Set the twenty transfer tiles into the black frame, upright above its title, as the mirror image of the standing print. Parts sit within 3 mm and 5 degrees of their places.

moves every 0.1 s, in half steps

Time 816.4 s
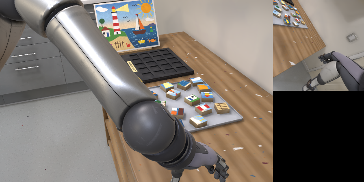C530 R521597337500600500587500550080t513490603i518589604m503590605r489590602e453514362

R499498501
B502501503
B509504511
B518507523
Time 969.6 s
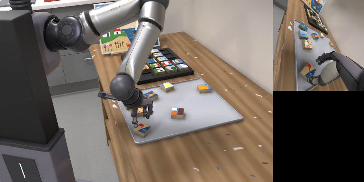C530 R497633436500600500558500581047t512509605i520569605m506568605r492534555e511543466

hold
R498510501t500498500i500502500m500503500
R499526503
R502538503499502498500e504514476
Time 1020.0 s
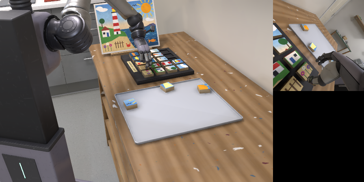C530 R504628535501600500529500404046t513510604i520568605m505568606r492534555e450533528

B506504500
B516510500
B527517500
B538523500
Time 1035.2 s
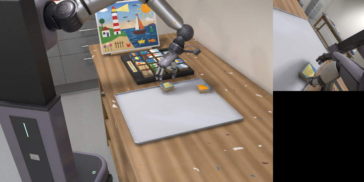C530 R525635507500600500413500451051t512507604i520571605m506571606r491534555e491546546

R500540500
R498538501
R498528501
R498518501
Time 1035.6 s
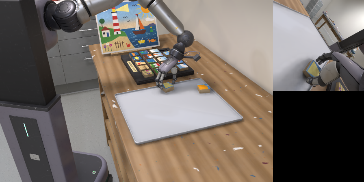C530 R525641507500600500412500452051t512507604i520571605m506571606r491534555e493550545

R498510501
hold
hold
hold
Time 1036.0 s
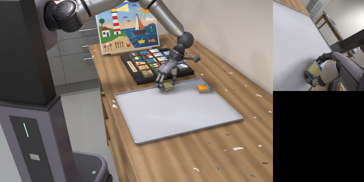C530 R525642508500600500412500452051t512507604i520571605m506571606r491534555e493551545

hold
hold
hold
R497498502
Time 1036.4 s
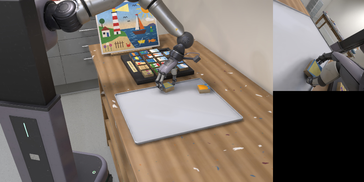C530 R525642507500600500412500452051t512507605i520571605m506571606r491534555e493551545

hold
hold
hold
hold
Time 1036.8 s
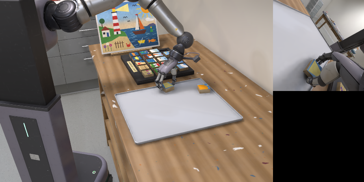C530 R525642508500600500412500452051t512507604i520571605m506571606r491534555e493550545

R498500501t500505500i500495500m500495500
R498502501
Rt500505500i500495500m500494500
Rt500504500i500496500
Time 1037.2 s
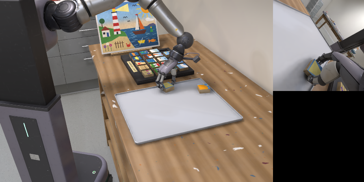C530 R525642508500600500412500452042t513511605i520566605m506566606r491534555e493551545

R499494498t500508499m500496499
R499488498t502525494i499489498m499489496r500500498
R498472501t504538487i498482496m499482493
R497456502500498500500t503535488r500500498
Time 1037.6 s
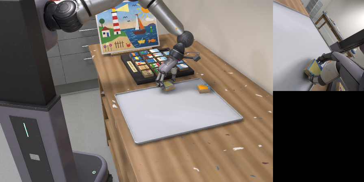C530 R525640508500600500412500452038t513514604i520565605m505565605r491534554e493550545

R499442510502490499500t503532490m500483495r500500498
R502438518502478499500t502526493i499486497m500486496r500500498e477454520
R507446536502456499500t501519496i500489499m500489498r500500498
R509456554503434501500t500514497i500492499m500492498r500500498
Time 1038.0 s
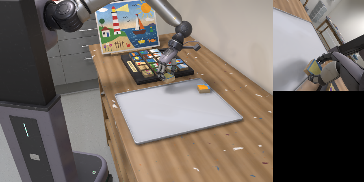C530 R526632510500600501418501443038t513514604i520565605m505565605r491534552e489543549

R511470569503416501500t500510499i500494500m500493499r500500498
R512482578503406501500t500508499i499495499m500495499r500501498
R515490581503402501500t500506499i499496499r500501498
R515496581504400502500i499497499m499496499e453470545
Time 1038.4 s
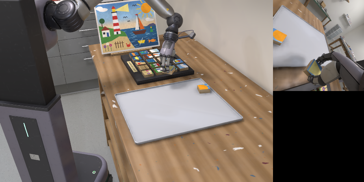C530 R528628523499600503461502408040t512512604i520564605m506565605r491535549e482537559

R515498581504400502500t501511499i500496500m499495499r500501499
R515498581505400504500t501517497i500493499m500492498
R516498583504400502500t502523495i499489498m500489497
R516498583504400502500t502522496r500500499
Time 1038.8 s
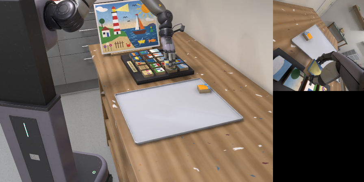C530 R531628537495600503516504401039t512513604i520564605m506564605r491536548e474532565

R516498583502400503500t501520496i499490498m499490497
R516498583502402503500t501519497i499491499
R514498584501402504500t501517497i499492499m500492498
R514498584501402504500t501515497i499493499
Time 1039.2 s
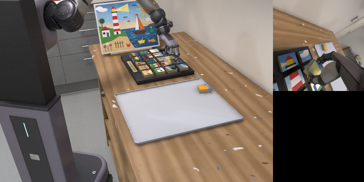C530 R534628550492600500566506425039t512513604i520564605m505564605r491536547e469530568

R514498584501400504500t501514498m500493499r500501500
R515498581501400504500t501513498i500494499m500494499
R513498582501400504500
R515500581498400504500
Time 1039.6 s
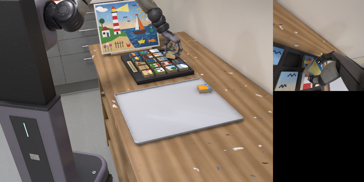C530 R536629563490599495596508471039t512513604i520564605m505565606r491537547e468527566

R514504579497404502500
R513508575498410501500
R509514561498428501500
R507516543500448500500
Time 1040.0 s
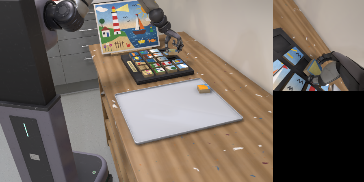C530 R539630574492599489598509515039t512513604i520564605m506565606r491537547e473527561

R502512525500470500500
hold
hold
hold
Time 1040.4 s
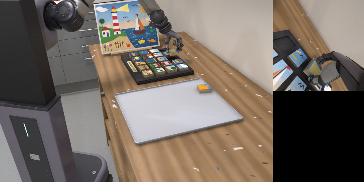C530 R539632577494599488596509528039t512513604i520564605m506565606r491537547e475528560

hold
hold
hold
R498498497
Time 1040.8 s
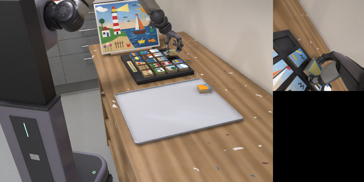C530 R539632577494599488596509528039t512513604i520564605m506565606r491537547e475528560

hold
hold
hold
hold
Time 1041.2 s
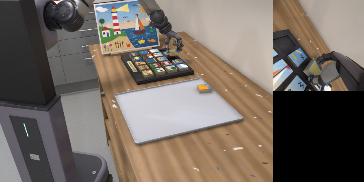C530 R539632577494599488596509528039t512513604i520564605m506565606r491537547e475528559

R499516498
R501530497501502502500
R501538497
R499532498
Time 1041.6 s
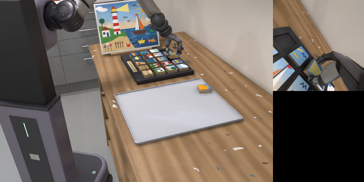C530 R539635576493599489596510527039t512513604i520564605m506565606r491537547e476531561

R498520501
R498510504
R500502507503498498500
R502502506507498496500
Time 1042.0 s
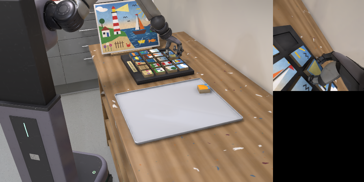C530 R539638577493599490596509527039t512513604i520564605m506565606r491537547e477533563

R500506500515500490500e484518534
R496510493523500488500
R494508494520500490500
Re485518529
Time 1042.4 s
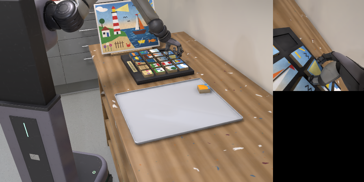C530 R539640577499600500596501528039t512512604i520564605m506564606r491537547e474536568

R499500498505500497500t502515498m500493498
hold
hold
R497498499
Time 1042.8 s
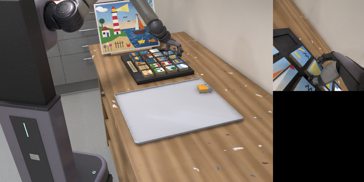C530 R540640577500600501596500528039t513512604i520564605m506564605r491537547e473537570

hold
Ri499493499
R497498499t501508499i499496499m500496499
R496498498t500499500i500499500m500499500
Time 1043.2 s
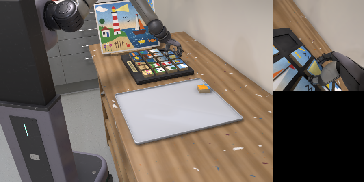C530 R539640577500600501596500528040t513512604i520564605m506565605r491537547e472537570

R495496496t500498500i500502500m500501500
R496492498t500498500i500503500m500503500
R496480498t500498500i500503500m500503500
R496466498
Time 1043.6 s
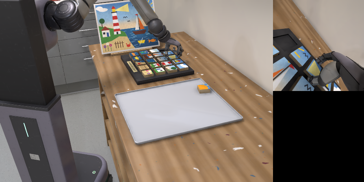C530 R539638576500600501596500528045t513510604i520567605m506567605r491537547e472536570

R501454490t500498500
R507450474500502500500t500499500i500501500m500502500r500499502
R518454443500504500500t500501500m500501500r500498505
R529462402500508500500r500498506
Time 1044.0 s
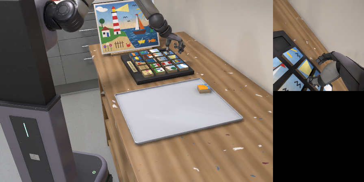C530 R541631571500600501596500527047t513509604i520568605m506569605r491535550e473530564

R539472370500510500500r500499505
R546484346500512500500r500499503
R551492336500514500500
R552496330497514499500r500500501e547504379
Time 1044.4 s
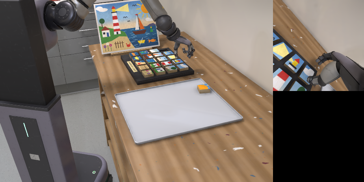C530 R549628547500600501598500520046t513509604i520568605m506569605r491534554e480526547

R551502329497514499500r500500501e543518401
R551504329497514499500e540536436
R550508334500514500500e542554466
R548512340498512501500e543564470
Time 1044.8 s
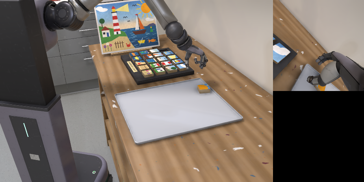C530 R557629523500600501599500513046t513509604i520568605m506569605r491534555e487530534

R541518361498510501500m499500500
R531524394497508499500
R517524431499506498500
R508516464
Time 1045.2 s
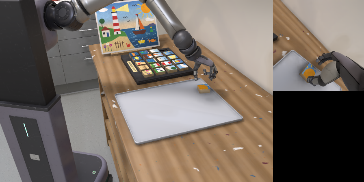C530 R563633503499600500600501508046t513509604i520568605m505569605r491534555e492540528

hold
R501500497
hold
hold
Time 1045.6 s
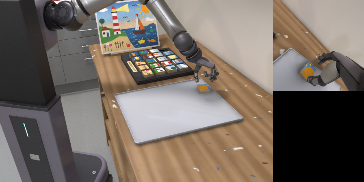C530 R563634501500600500600500508046t513509604i520568605m505569605r491534555e493541527

hold
hold
R498498504
hold
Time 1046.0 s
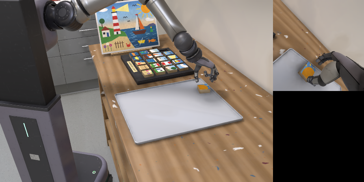C530 R563634502500600500600500508046t513509604i520568605m505569605r491534555e493541527

hold
hold
hold
R498514501t500498500i500503500m500502500
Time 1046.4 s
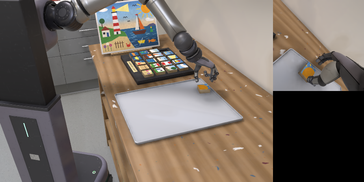C530 R563634502500600500600500508047t513509604i520569605m505569605r491534555e493541527

R498530501
R498540501
R498540501
R498530501
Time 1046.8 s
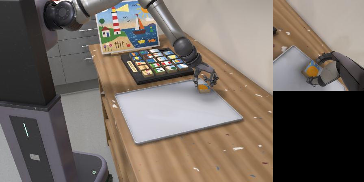C530 R563640502500600500600500508050t513508604i520571605m505571605r491534555e494544526

R498518501
R498510501
hold
hold
